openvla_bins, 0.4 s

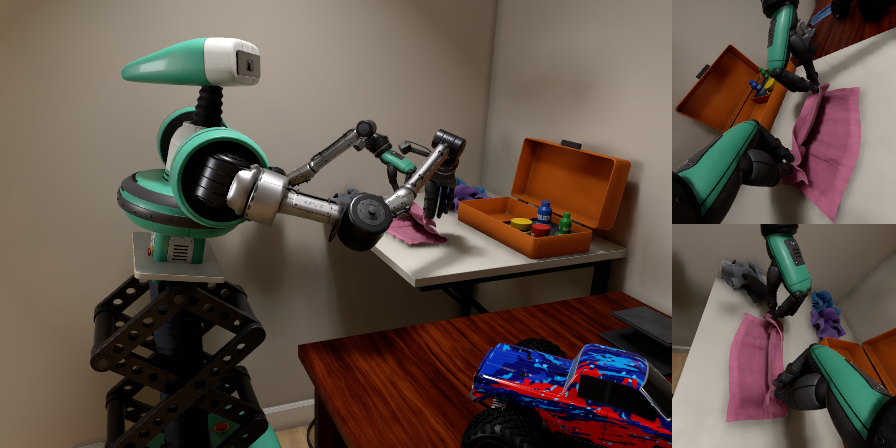R 243 -29 1470, -13 96 26, 17 -24 96, 0, tips 14 41 125, 23 50 126, 5 45 124, -12 47 122, -28 49 110. L 191 -77 1613, 8 94 33, -90 -7 43, 0, tips 14 -41 125, 22 -53 127, 4 -47 124, -13 -47 122, -27 -49 109. Base. Camera 498, 1 -95 -31

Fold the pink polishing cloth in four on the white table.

128 128 128 128 127 129 1 128 128 128 128 128 128 128 128 128 128 128 128 128 128 128 127 129 128 128 128 129 1 128 128 128 128 128 128 128 128 128 128 128 128 128 128 128 128 128 128
